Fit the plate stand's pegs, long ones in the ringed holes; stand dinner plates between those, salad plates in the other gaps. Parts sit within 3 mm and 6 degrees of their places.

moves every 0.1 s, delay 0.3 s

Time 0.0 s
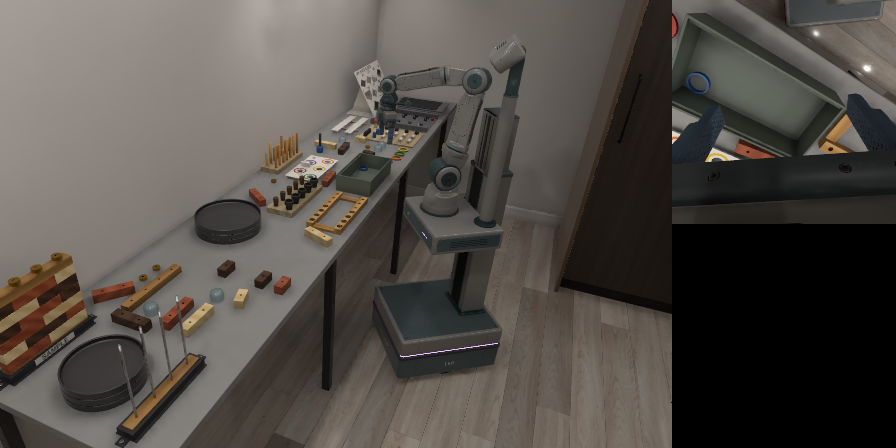C530 R562685772500600500521500402110e640611734

hold
R500498500
R500492500e500492500
R500485500e500484500
R500478500e500479500
R500474500e501479500
R500475500e501479500
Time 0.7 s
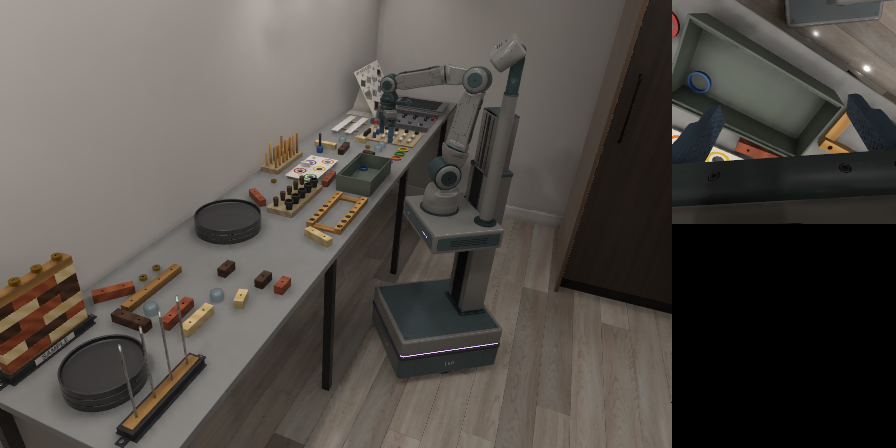C530 R562682772500600500521500402110e641607734

R500479500e500479500
R500479500e500479500
R500479500e500479500
R500480500e500479500
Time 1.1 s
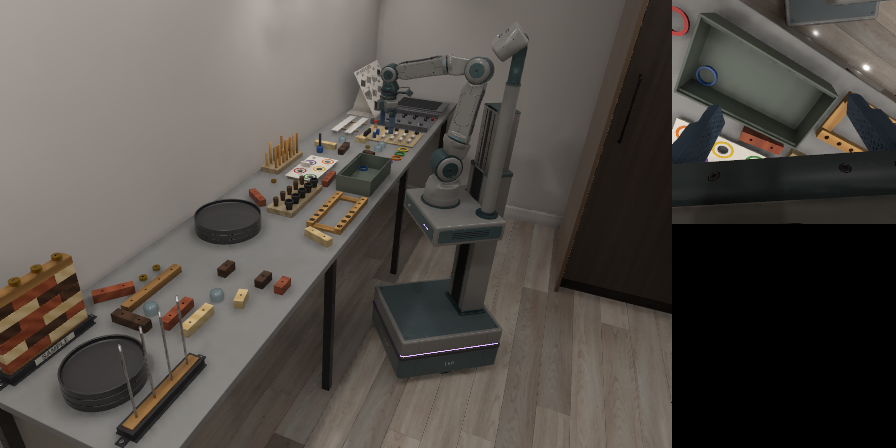C530 R562671772500600500521500402110e641599734

R500480500e500479500
R500479500e500479500
R500479500e500479500
R500483500e499479500
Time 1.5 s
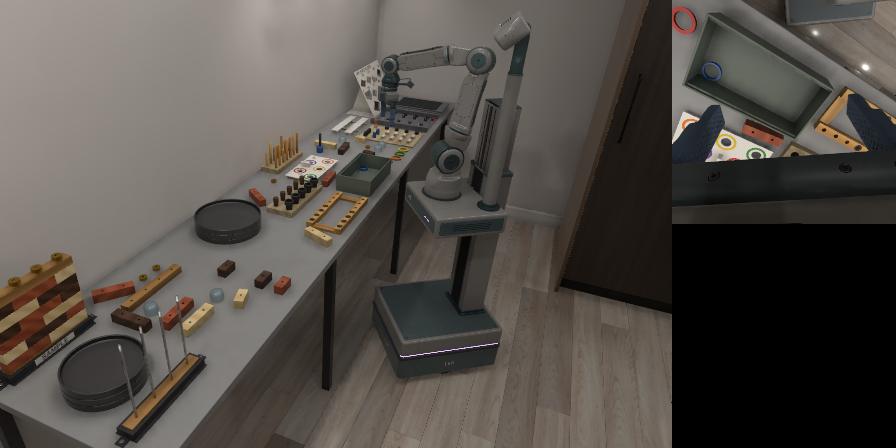C530 R562663772500600500521500402110e641590734

R500489500e498482500
hold
hold
hold
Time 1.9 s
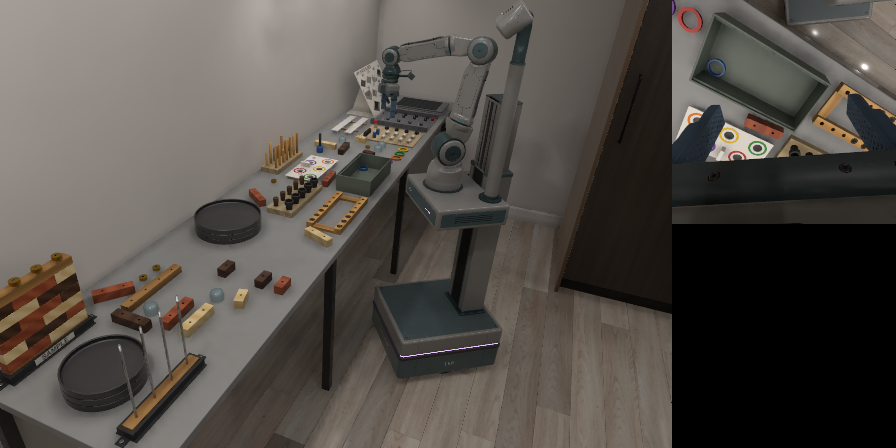C530 R562655772500600500521500402110e641581734

hold
hold
B498500500
B488500500
B473500500
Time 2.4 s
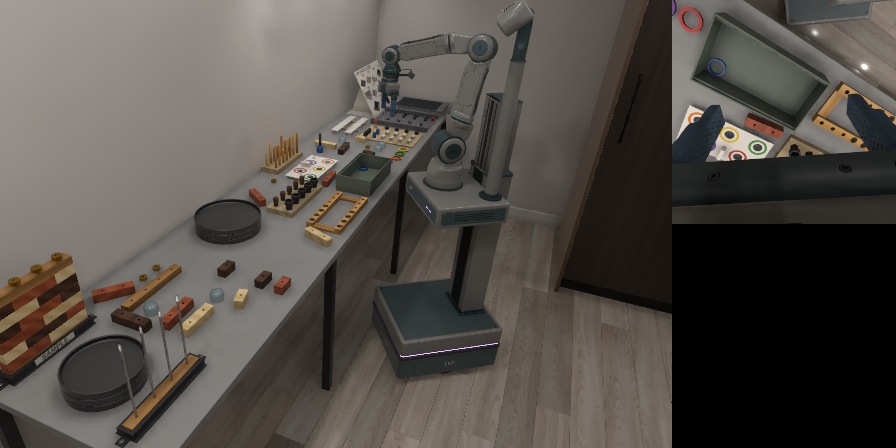C530 R562655772500600500521500402110e640581734

B458500500
B447500500
B443500500
B444500500
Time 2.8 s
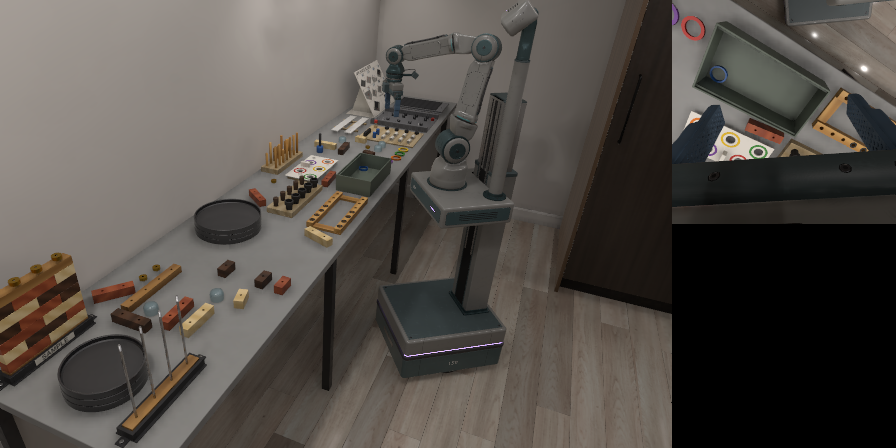C530 R572655774500600500521500402110e650581737

B450500500
B461500501
B475500501
B489500499
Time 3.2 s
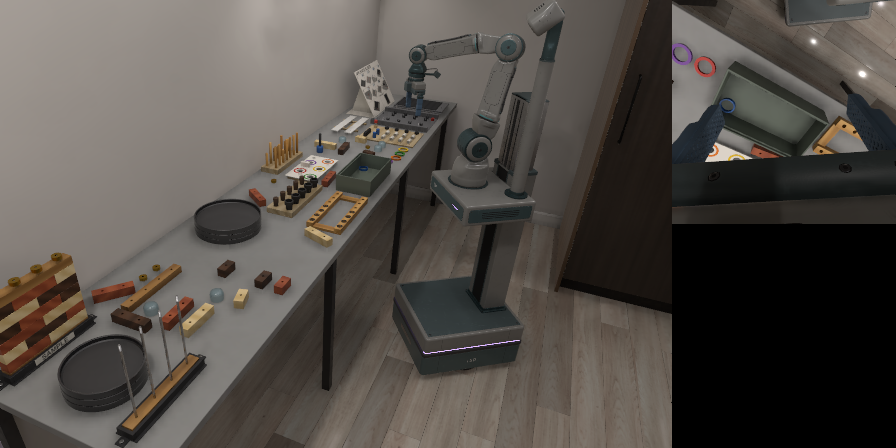C530 R595655780500600500521500402110e673581742

B493500491
B485500478
B472501463
R504499502 B461502451
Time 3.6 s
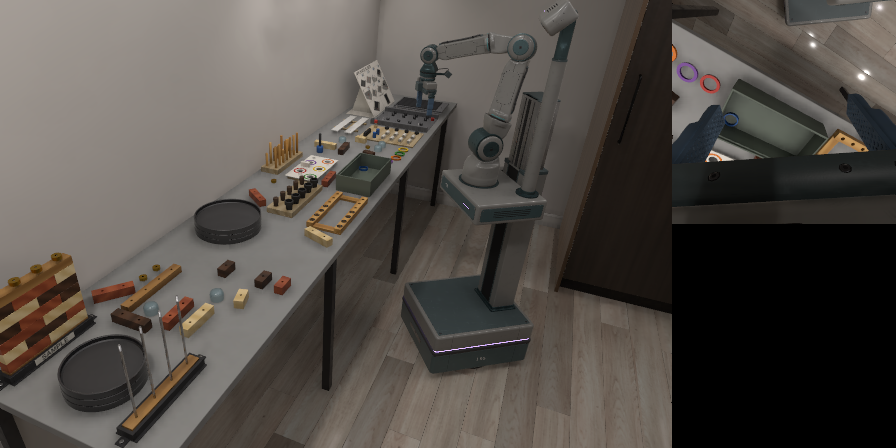C530 R602655781500600500521500402110e680581743

B452503441
B445503434
B441504428
B438504424
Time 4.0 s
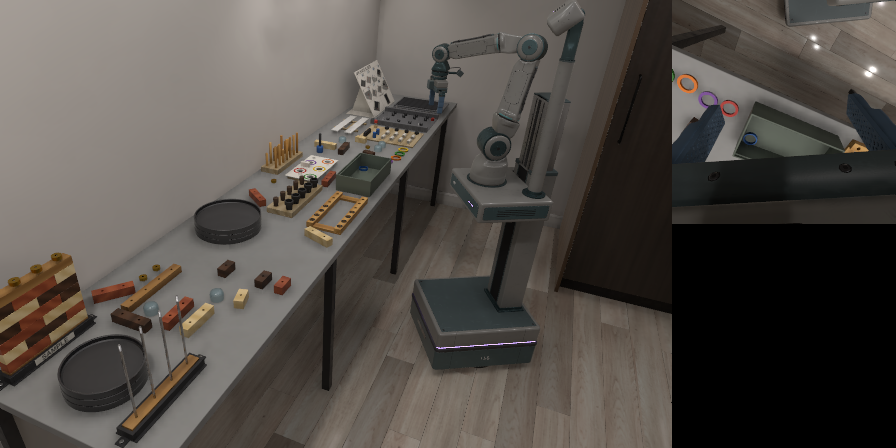C530 R623655793500600500507500400110e695581745

R500500500 B437505422
B438504424
B441504428
B446504436
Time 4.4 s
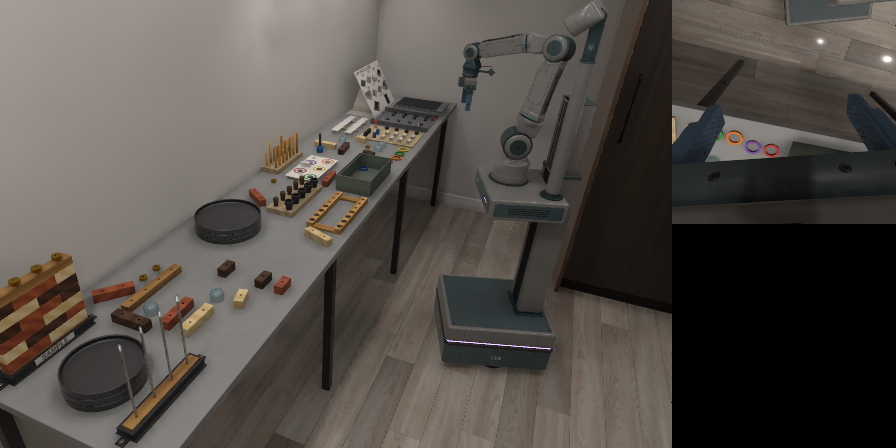C530 R662655806500600500485500401110e722581742

B454503443
B462502455
R498500500 B472501468
R498500500 B483501480
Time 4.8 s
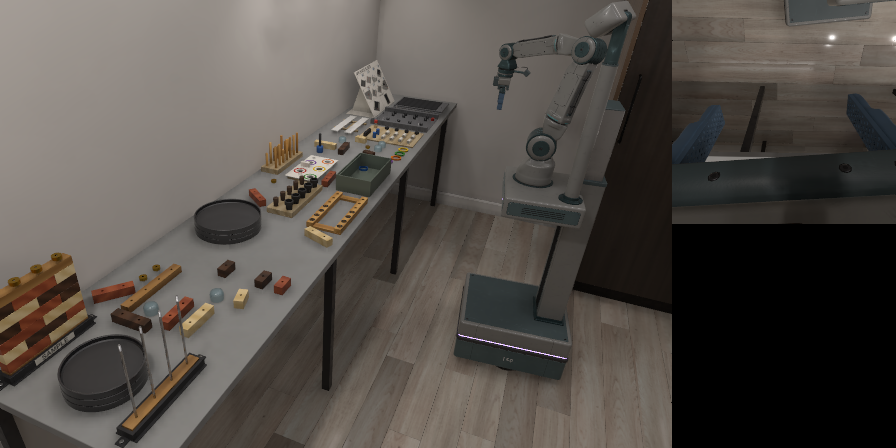C530 R700655809500600500466500406110e745581736

R498500500
B505501498
B515501500
B525501498
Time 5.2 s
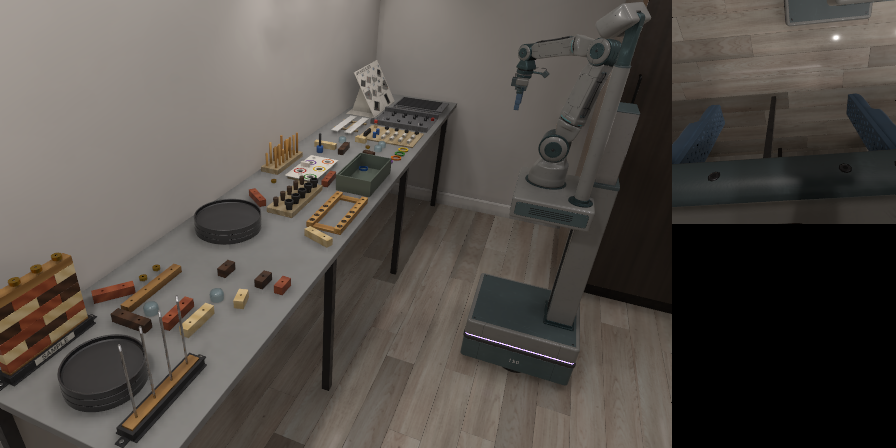C530 R712655809500600501460500408110e753581732

B534501497
B542500495
B549500495
B556500496
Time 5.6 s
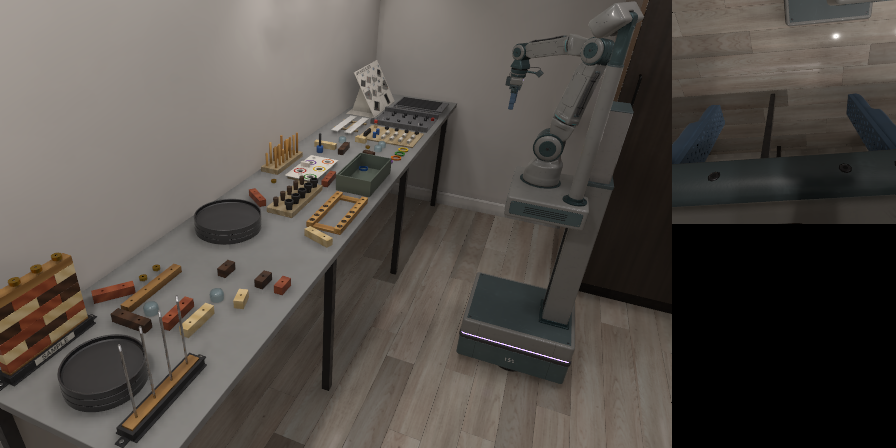C530 R703655812500600501461500408110e744581736

B562500498
B567500498
R499500500 B569500498
B571500498
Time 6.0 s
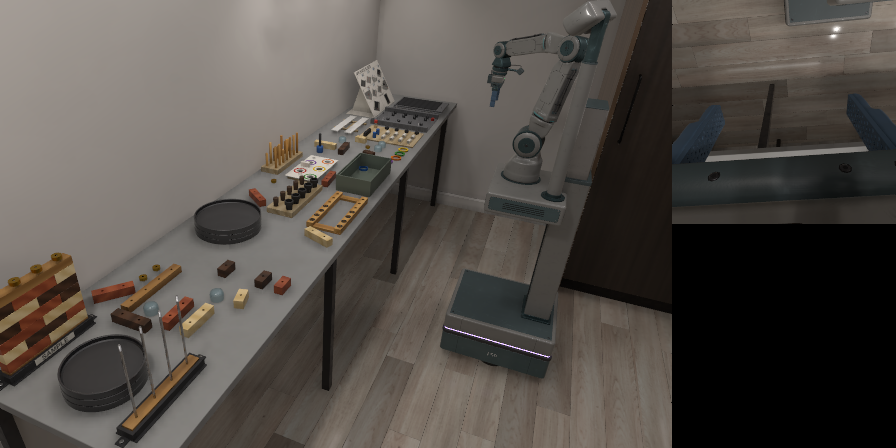C530 R682655821500600501460500408110e723581745

B571500498
B570500498
B567499499
B563499499
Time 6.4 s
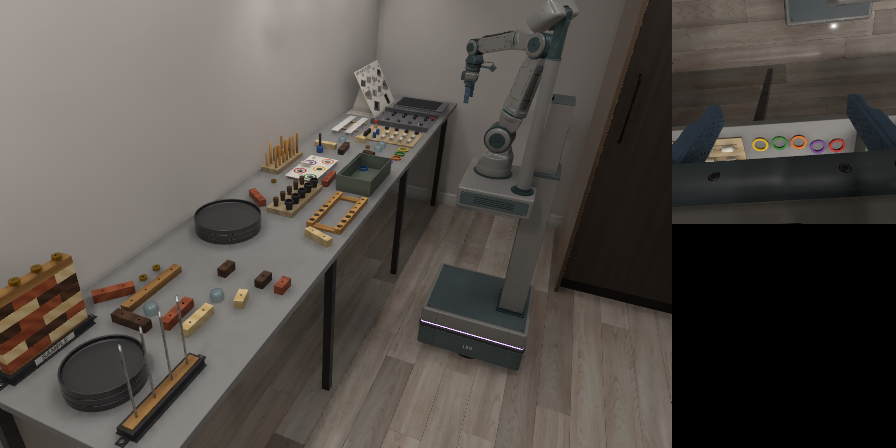C530 R654655833500600500460500408110e696581756

B558499500
B551500501
B544500501
B536500500
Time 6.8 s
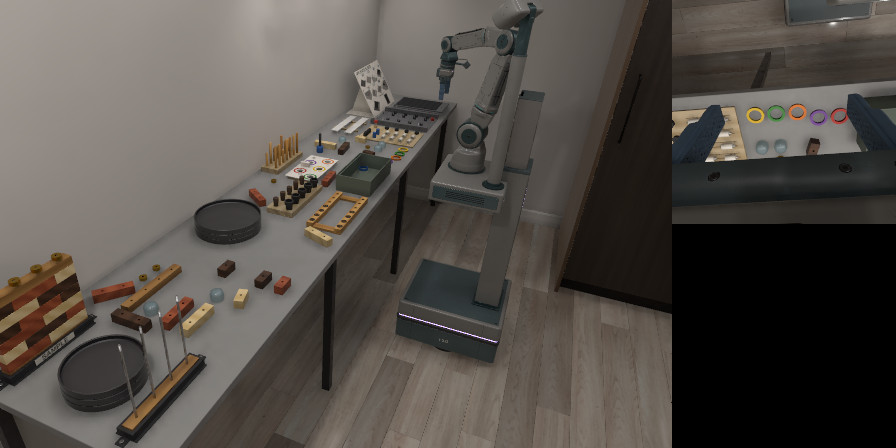C530 R630655844500600500460500408110e671581767

B527500499
B517500500
hold
hold
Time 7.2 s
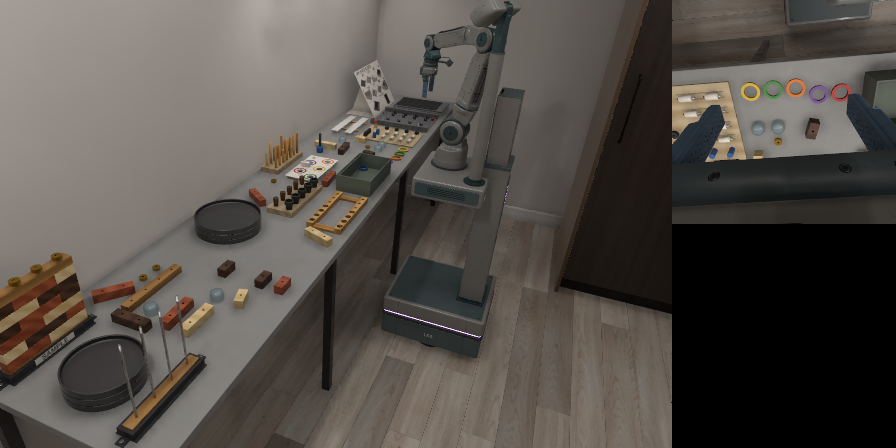C530 R615655850500600500460500408110e656581774

hold
hold
hold
hold
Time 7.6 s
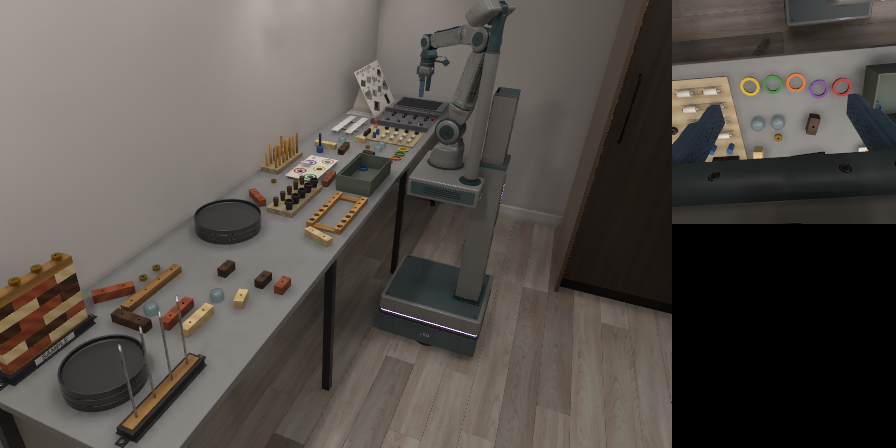C530 R614655851500600500460500409110e655581774

hold
B500500500
R498500501501498499500
R496499503502495496500
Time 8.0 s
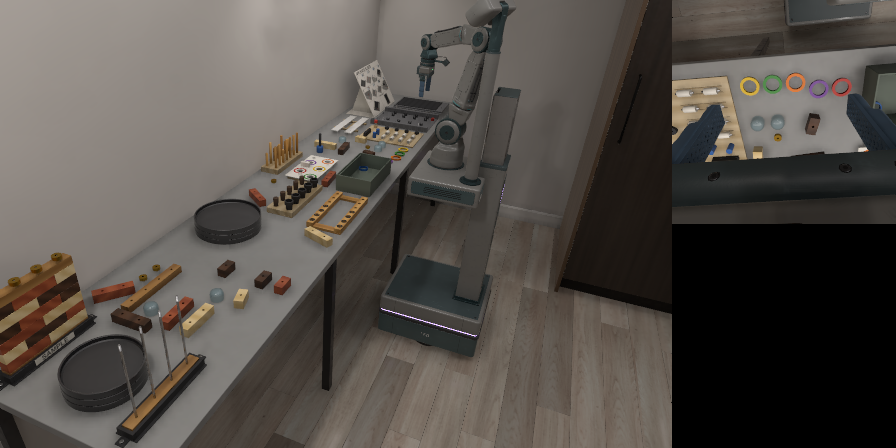C530 R614655851500600500460500408110e655581774

R492499506503492493500
R488499509505489491500e481496505
R484499511506485489500e476496506
R479499513507481486500e473496509
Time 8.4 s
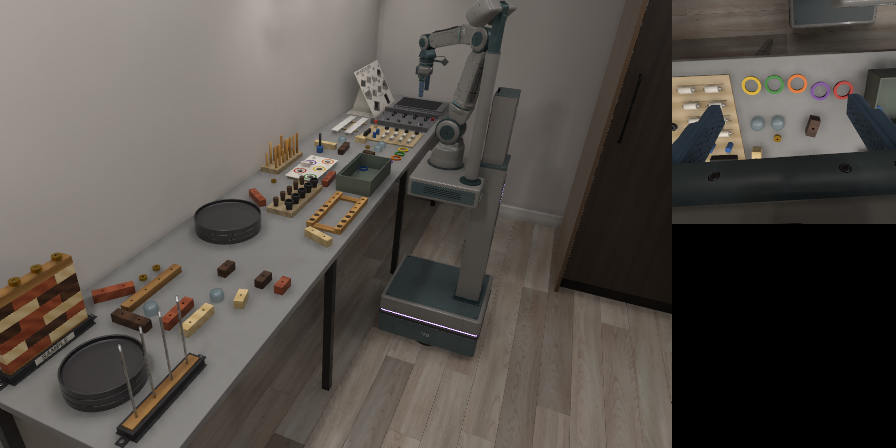C530 R612655852505600503466505406110e652580776

R473500515507477484500e469497512
R466501516507473482500e464498513
R458503516507470481500
R450505516506468480500
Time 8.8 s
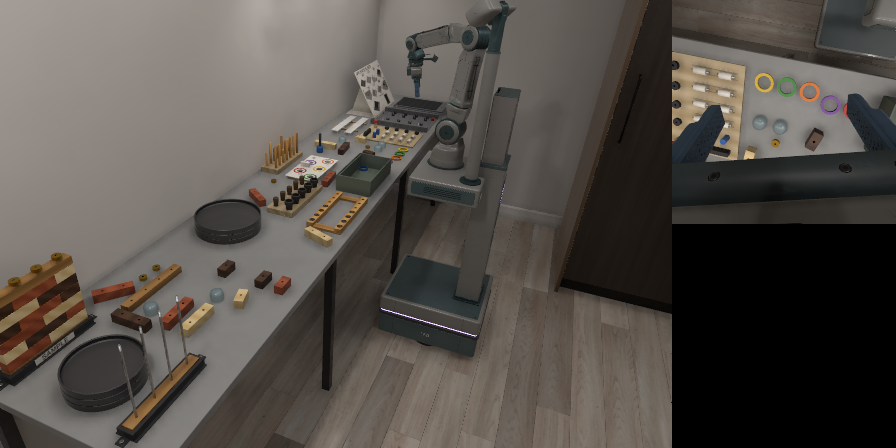C530 R603655858522596515494517402110e641578779

R442509514505465479500
R433514510505462479500e453507521
R425519505504459479500e454510523
R420525499502458480500e454514525
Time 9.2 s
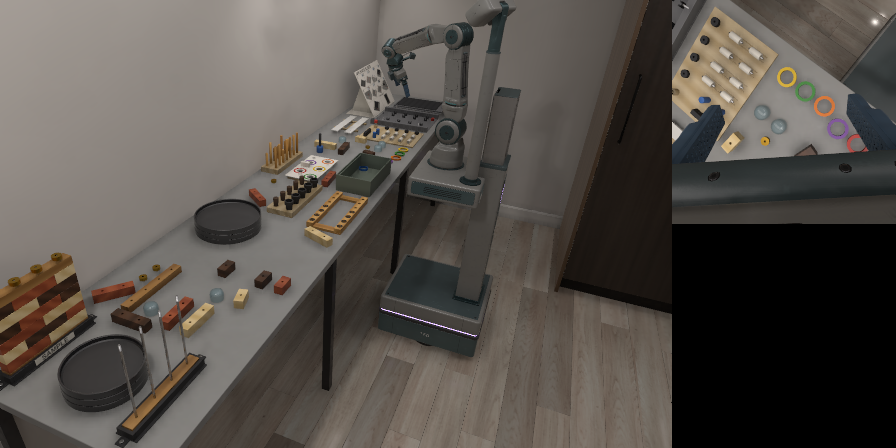C530 R583657865537585537545518412110e623579787

R415531491500457482500e454518525
R412536482499457483500e456521526
R411538473499457486500e457525527
R412539464498457488500e461527527
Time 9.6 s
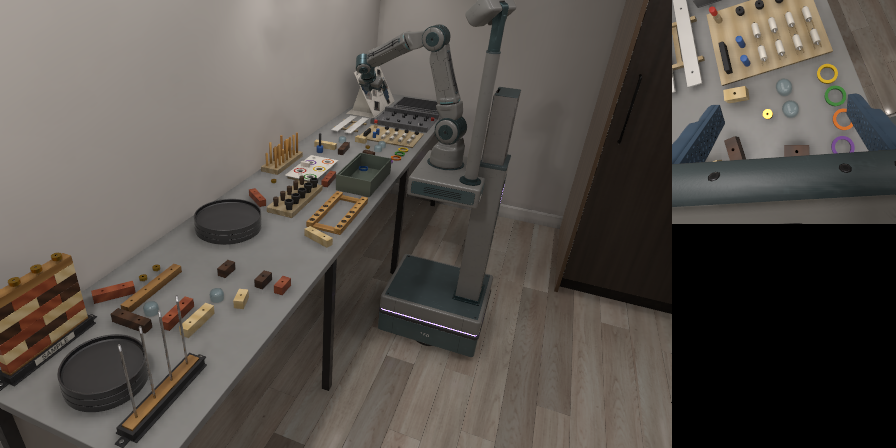C530 R550667866531574560589499455110e604585798

R416537455496458491500e464529527
R421534449495460494500e468530526
R426528446495462498500e471532525
R432522444495465500500e474533525
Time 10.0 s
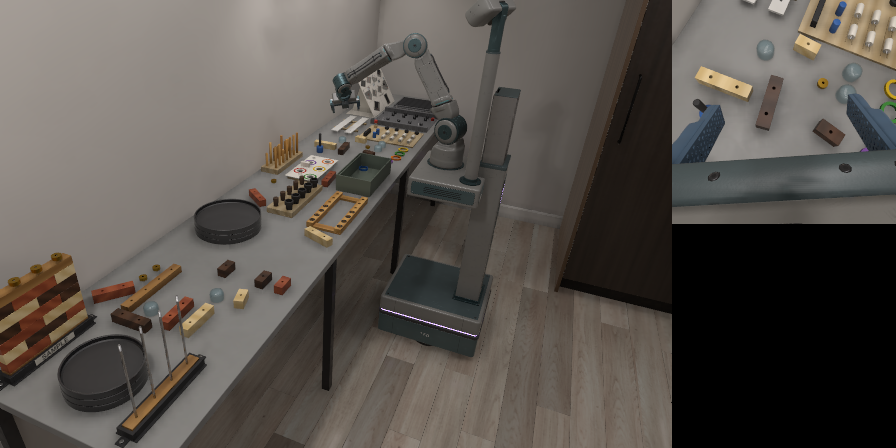C530 R512683852504573569597480516110e586597810

R439514445495468503500e478533524
R446506449495472505500e481532523
R453499455496476506500e485531521
R459494461496479507500e487529519
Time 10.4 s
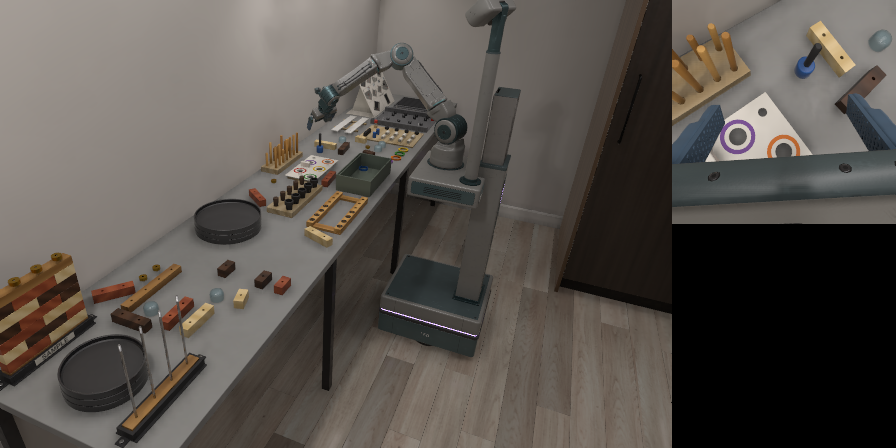C530 R483693829472577557576481562110e575611820

R465490467496482508500e491527518
R470487475496485508500e493525516
R476486481497488508500e494522513
R480487487498491507500e496518511
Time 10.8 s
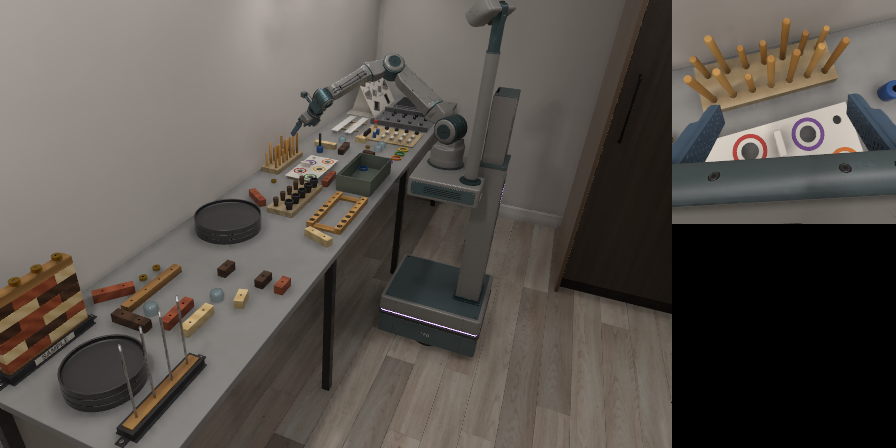C530 R464692813450576541554491584110e569623828

R485489491498494505500e497515509
R489492495498496504500e497511506
R493494497499497503500e499507504
Re500503502
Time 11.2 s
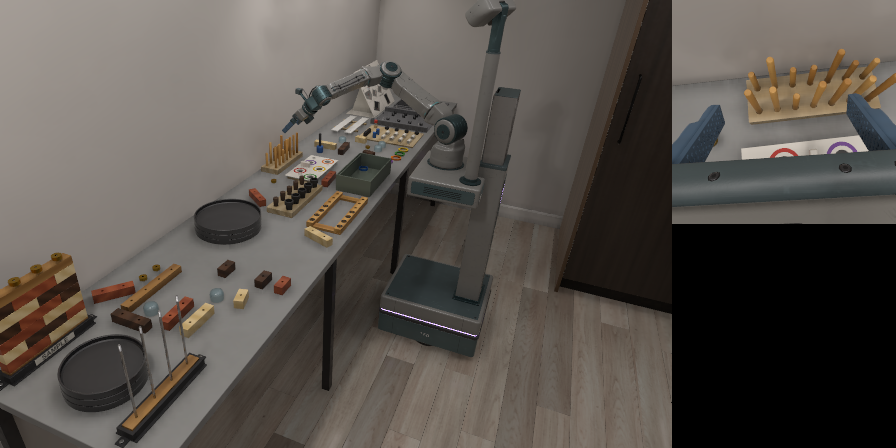C530 R455686807438572530542498591110e567631833

R500499499
hold
hold
R500502500500500500460
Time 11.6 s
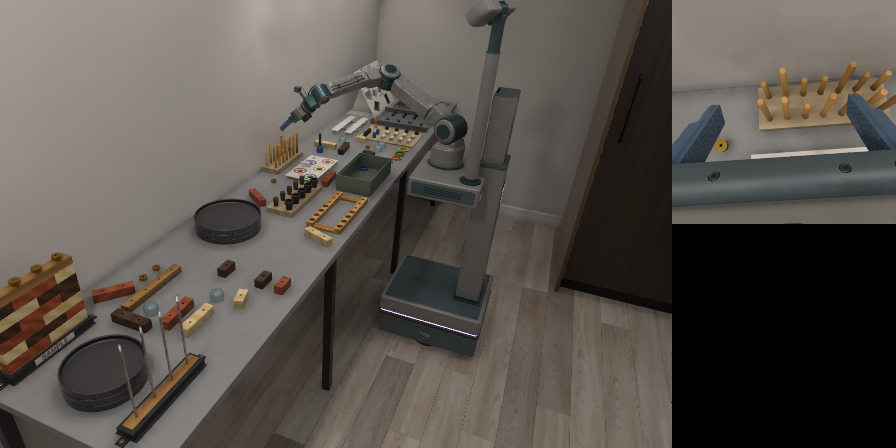C530 R453685806435571528540500592110e567633834

R497511501500500500460
R493523502500500500460
R490533502500500500460e489520500
R490537503500500500460e488523500
R491533503500500500484e491520500
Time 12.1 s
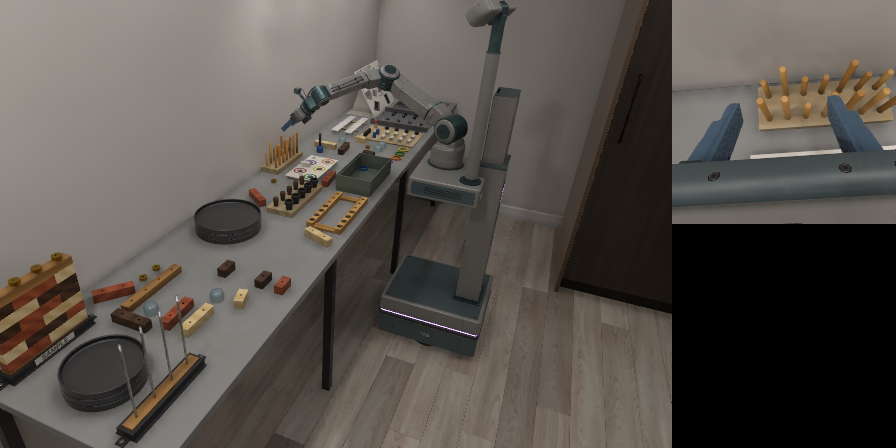C530 R452690806435571528540500592067e565635834

R493524502e493515499
R496513501
hold
hold
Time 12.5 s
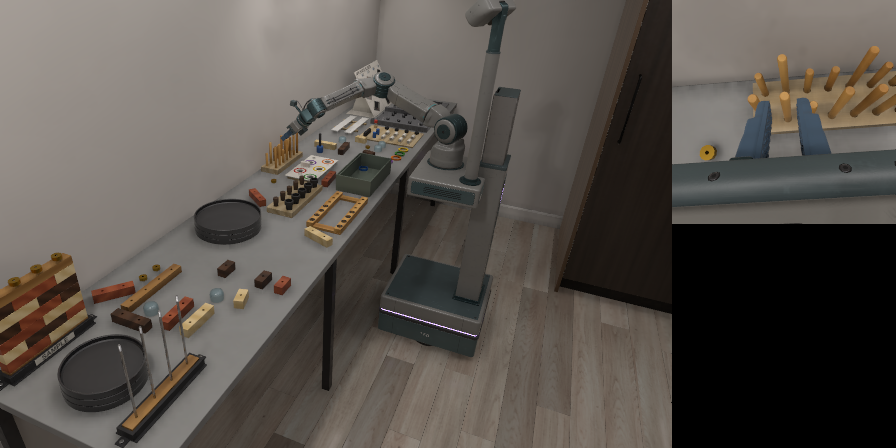C530 R448703807435571528540500592022e561644834

hold
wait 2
R495514502
R490529504
R486540506e488527496
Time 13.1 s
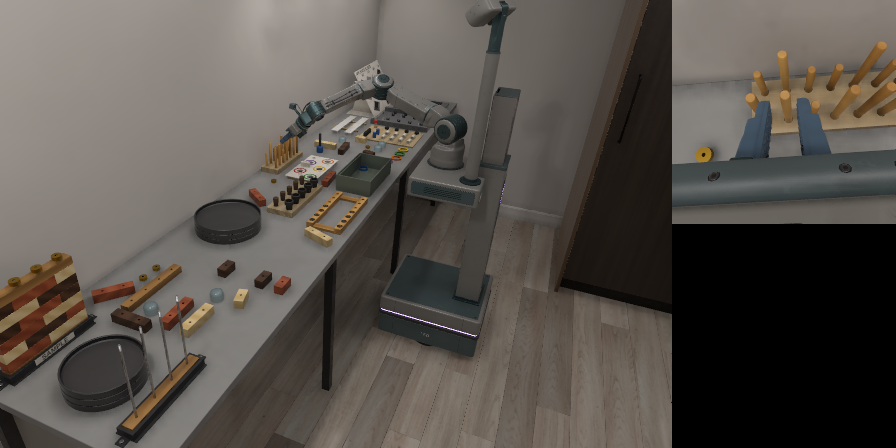C530 R448704808435571528540500592022e561644834

R485541507e488532496
R488536506
R491527504
R495513501500500501500
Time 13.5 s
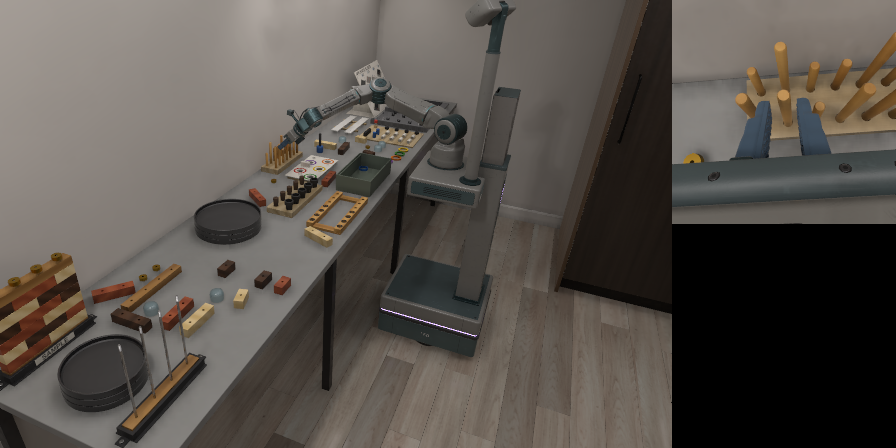C530 R444716810436571528540500592022e557654832

hold
hold
R500499500500500500478
hold
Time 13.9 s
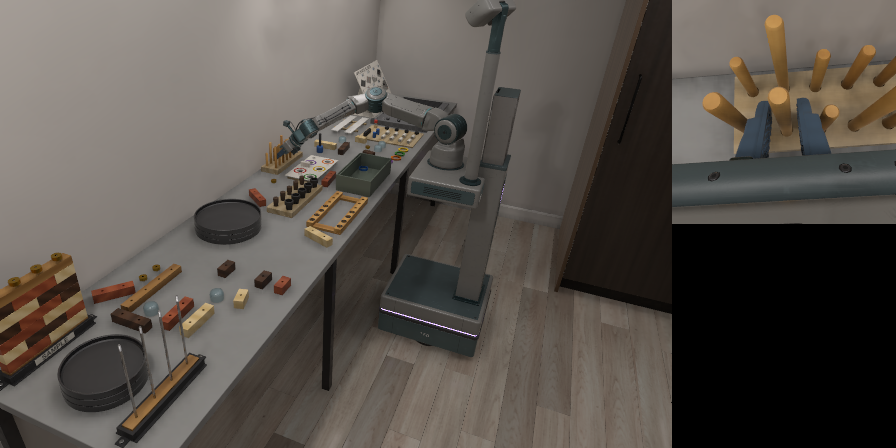C530 R440726811435571528540500592022e555659831

hold
hold
hold
hold
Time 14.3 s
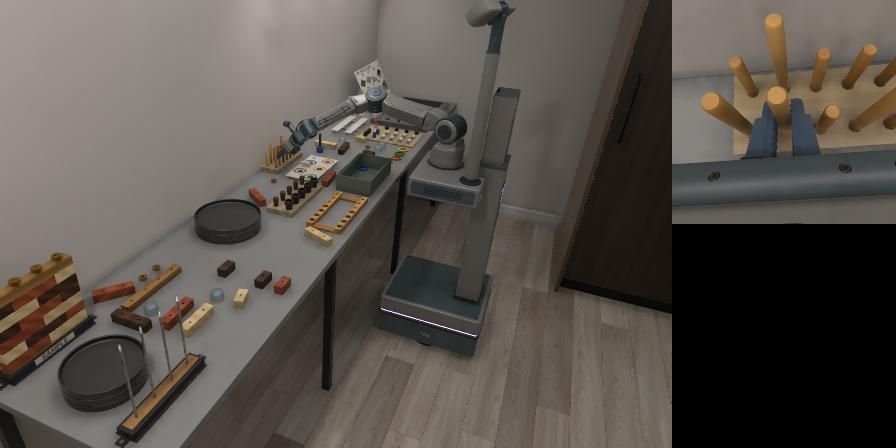C530 R440726811435571528540500592011e555659831

R500484500
R500468500e504483501
R501453500e506477501
R501448499e507473499
R503445494e507472497
R506447486e506473494
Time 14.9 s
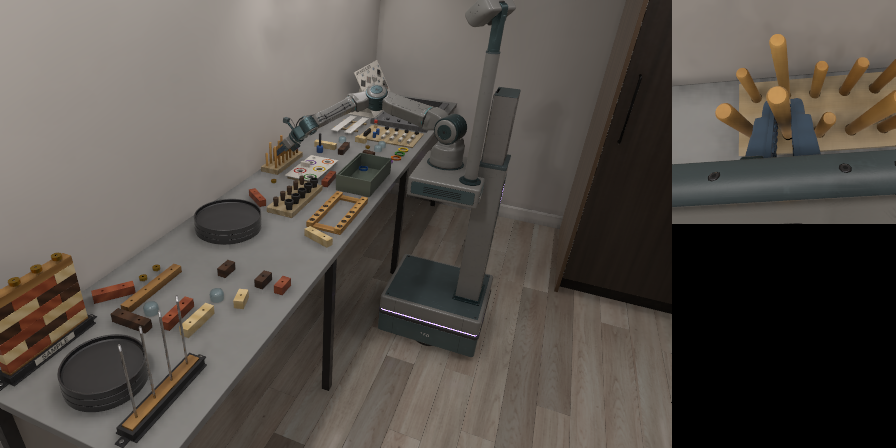C530 R440717811435571528540500592011e556653831

R510458473e503475489
R514470459e500478485
R517484451e497484483
R519494448e495488481
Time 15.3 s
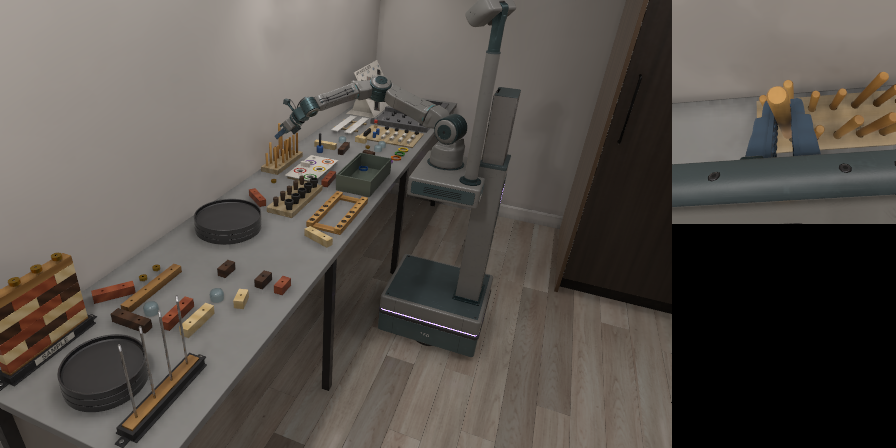C530 R442695807435571528540500592011e558641828

R519499447e493491479
R520500446e492492476
R520501446e491495474
R520500447e491496473
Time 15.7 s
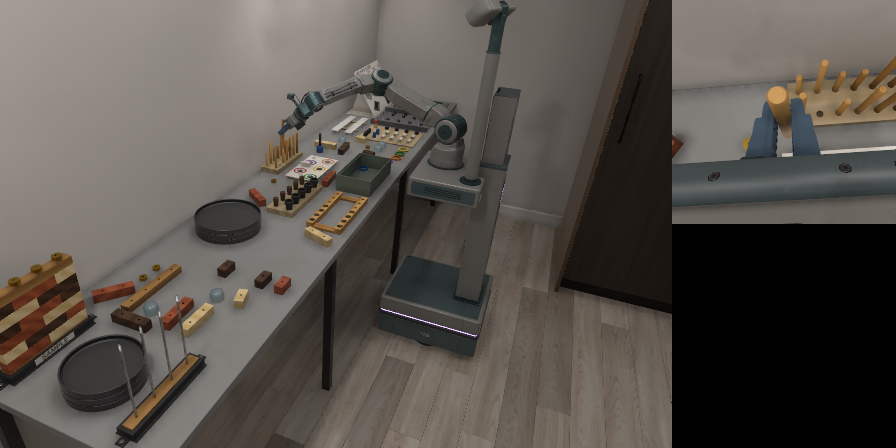C530 R449689786435571528540500592011e556636821

R519500447e490498471
R519500447e490498468
R519500446e491499466
R520500446e492500464
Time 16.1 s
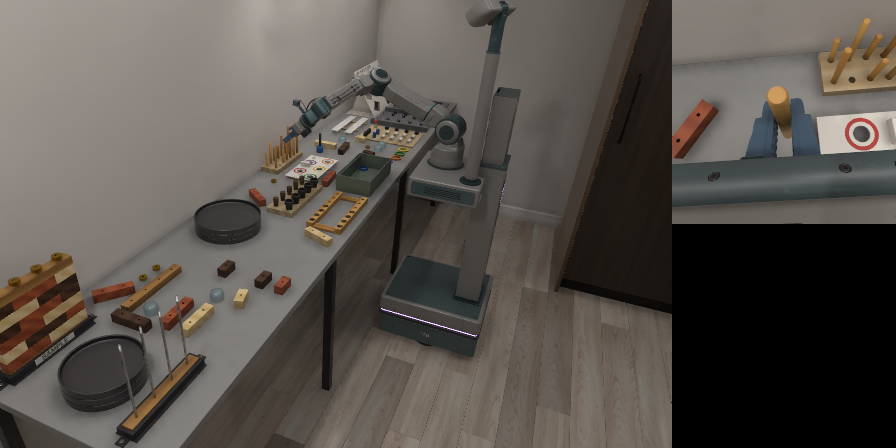C530 R456689763435571528540500592011e552634809

R520500447e493501463
R520500447e494501462
R520500447e494503459
R519500447e496505458
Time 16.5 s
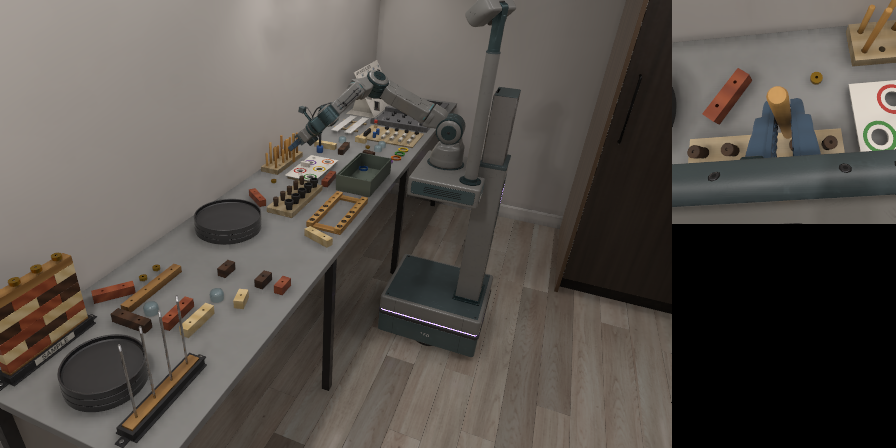C530 R464689740435571528540500592011e548634795

R519500447e498506457
R520500447e500506455
R520500446e502507454
R519501447e504509453
